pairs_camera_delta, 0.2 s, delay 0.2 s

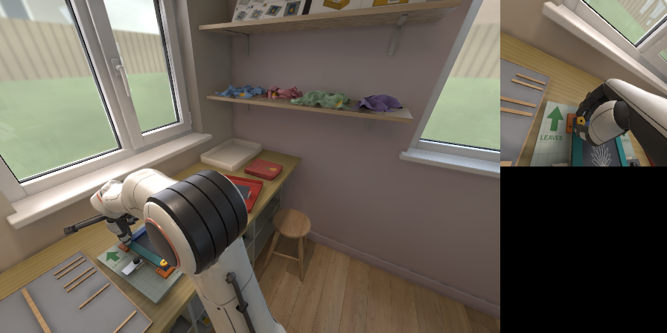R -468 269 725, 0 88 48, -63 -38 68, 16, tips 21 48 176, 34 85 178, 9 85 177, -14 61 79, -31 59 72. Base. Camera 1452, 0 -87 -49

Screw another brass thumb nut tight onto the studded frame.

position x=-1 y=+0 z=+0 rotation rx=+0.2 ry=+19.6 rz=+10.6 grip=-14 thumb thumb_x=+4 thumb_y=+18 thumb_z=-5 index index_x=-1 index_y=-7 index_z=-2 middle middle_x=+0 middle_y=-6 middle_z=-2 ring ring_x=+0 ring_y=+0 ring_z=+0 little little_x=+1 little_y=+0 little_z=+0 | base forward=+0 left=+0 turn_left=+0.0
